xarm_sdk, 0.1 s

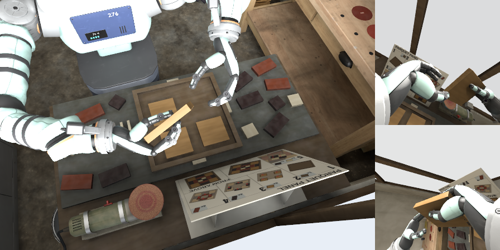R 587 87 443, -29 92 28, 78 40 -49, 9, tips 13 27 105, 21 48 106, 5 50 105. L 545 168 438, 38 -82 -42, -80 -52 29, 38, tips 12 -14 105, 20 -65 105, 6 -64 106. Base. Camera 779 41 861, -38 16 -91, 32 95 3
right.set_servo_cartesian([586.7, 87.5, 442.7, -60.1, -55.9, -7.8])
right.set_gripper_position(94)
right.move_thumb(12.6, 27.4, 104.8)
right.move_index(20.8, 47.8, 105.8)
right.move_middle(4.9, 50.1, 105.3)
left.set_servo_cartesian([544.5, 167.9, 438.3, 145.4, -58.9, -26.6])
left.set_gripper_position(402)
left.move_thumb(12.3, -13.7, 104.6)
left.move_index(19.8, -64.6, 105.3)
left.move_middle(5.5, -64.2, 105.5)
base.move(0.0, 0.0, 0.0)

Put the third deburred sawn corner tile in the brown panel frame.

right.set_servo_cartesian([586.5, 87.4, 443.1, -60.1, -55.9, -7.8])
right.set_gripper_position(0)
right.move_thumb(14.8, 45.9, 98.3)
right.move_index(18.5, 38.4, 102.3)
right.move_middle(4.4, 42.1, 101.6)
left.set_servo_cartesian([547.0, 162.5, 435.6, 145.0, -58.2, -27.0])
left.set_gripper_position(406)
left.move_thumb(12.4, -13.7, 104.6)
left.move_index(19.6, -64.7, 105.3)
left.move_middle(5.5, -65.0, 105.7)
base.move(0.1, 0.1, 0.0)
